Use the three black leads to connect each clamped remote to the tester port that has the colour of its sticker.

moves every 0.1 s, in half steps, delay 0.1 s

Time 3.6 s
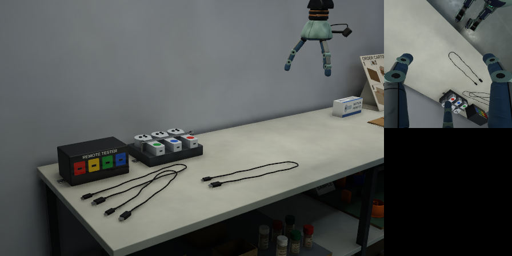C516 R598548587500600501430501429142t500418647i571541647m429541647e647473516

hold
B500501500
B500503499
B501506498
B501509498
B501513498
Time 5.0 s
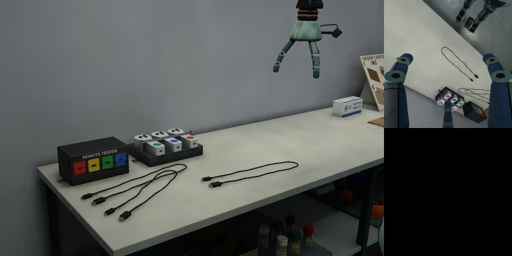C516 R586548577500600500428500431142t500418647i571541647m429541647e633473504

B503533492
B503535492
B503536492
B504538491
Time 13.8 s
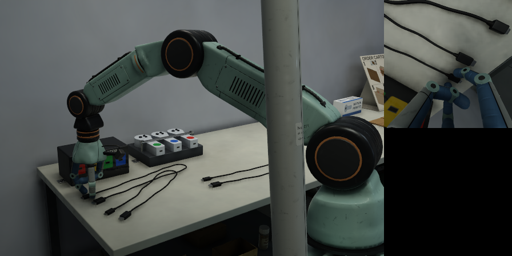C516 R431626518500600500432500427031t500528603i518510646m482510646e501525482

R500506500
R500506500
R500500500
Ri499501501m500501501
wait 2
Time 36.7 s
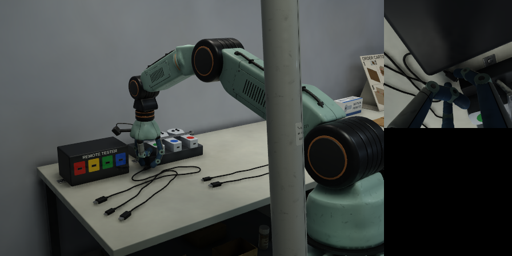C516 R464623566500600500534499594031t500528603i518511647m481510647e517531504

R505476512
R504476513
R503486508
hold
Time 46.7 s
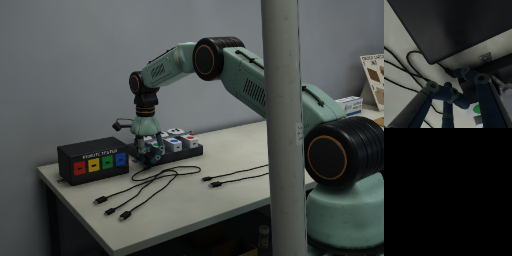C516 R464621566500600499534501594031t500528603i518511647m482510647e518531504

R497508496
R498510495
R500510496
R499510497
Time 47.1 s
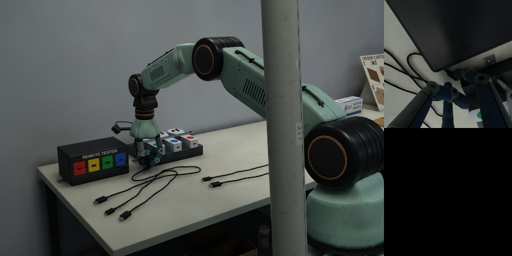C516 R464623565500600499534501594031t500528603i518511647m482510647e518531504

R498510499
R498510499
R500508500
R500506500
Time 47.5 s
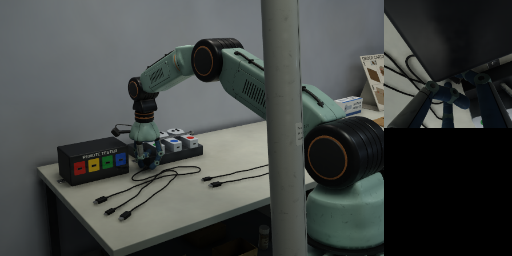C516 R463625564500600499534501594031t500528603i518511647m482510647e517532504

R500506500
R500506500
R500506500
R500500500i500499500
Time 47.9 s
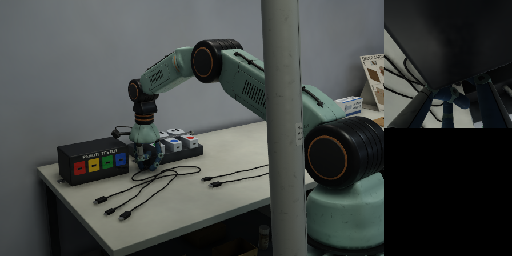C516 R463626564500600500534500594031t500528603i518511647m482510647e517532504

Rm500501500
R500500500i501499500
Ri501500500
hold
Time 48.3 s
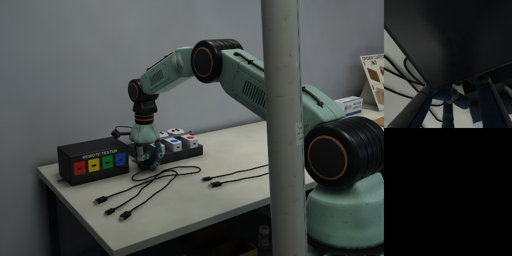C516 R463626564500600499534501594031t500528603i518510647m482511647e517532504

hold
R504490506501500498500
R505478512
R506474514
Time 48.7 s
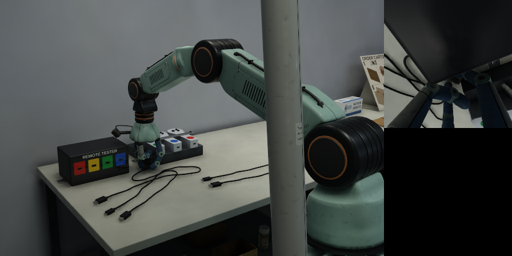C516 R464625565501600500534500594031t500528603i519510647m482511647e517532504

R506476514
R504476513502500501500
R504478513
R503486508i499500500
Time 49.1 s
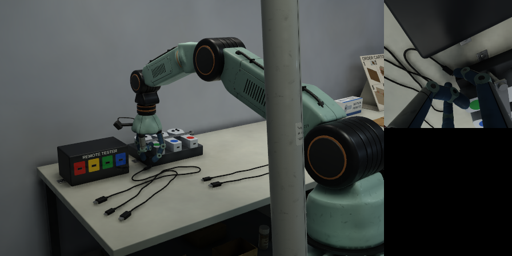C516 R465619568500600501534499594031t500528603i519510647m482511647e518531505

R501496503
hold
hold
R499502497
R498504495
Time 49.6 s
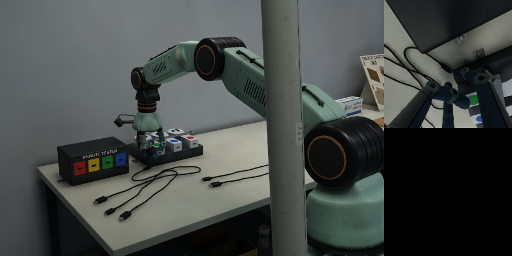C516 R465618569500600501534499594031t500528603i518510647m482511647e519531505

R496506494
R496506494
R497506492
R497506492
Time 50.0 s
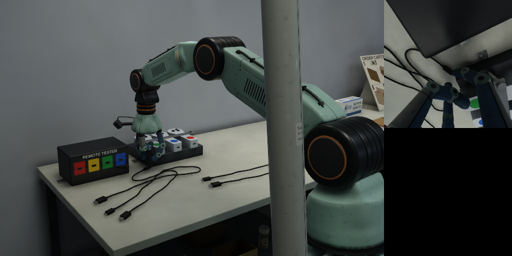C516 R465620568500600501534499594031t500528603i518510647m482511647e518531504

R497508492
R496508494499498502500
R498508495
R498508495
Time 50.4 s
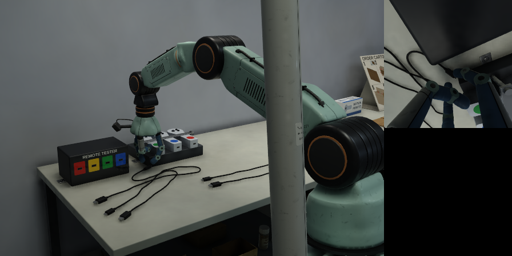C516 R464621566500600500534500594031t500528603i518510647m482511647e518530504

R498508495
R498510495
R500510496
R499510497
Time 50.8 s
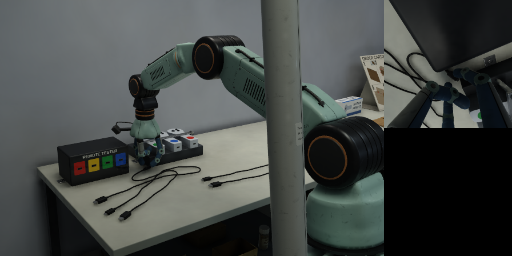C516 R464623565500600500534500594031t500528603i518510647m482511647e518530504

R499508497
R499510497
R500508500
R500508500
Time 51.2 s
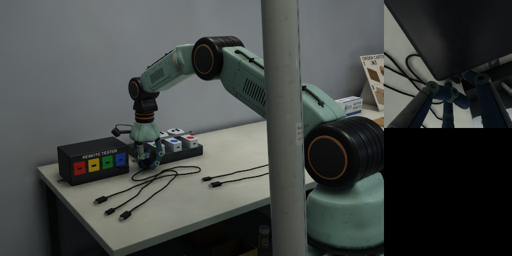C516 R464625564500600500534500594031t500528603i518510647m482511647e517530503

R500506500
R500506500
R500506500
R500506500
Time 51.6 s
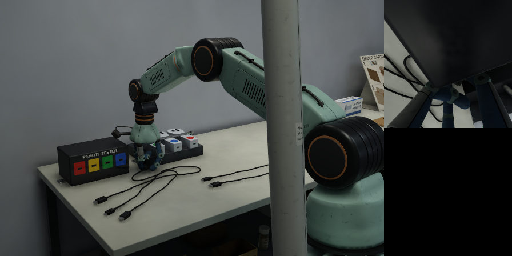C516 R464626564500600500534500594031t500528603i518510647m482511647e517531504

R500508500m500499500
R500500500i501501500
hold
hold
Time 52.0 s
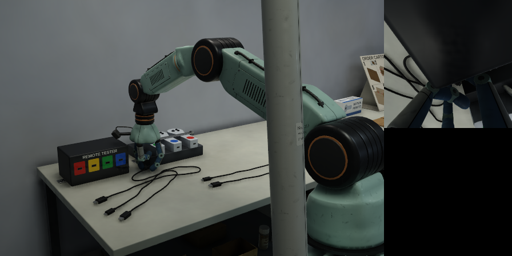C516 R464626564500600500534500594031t500528603i518510647m482510646e517531504

hold
Rm500501500
hold
R501496503
R503486508
R504478513
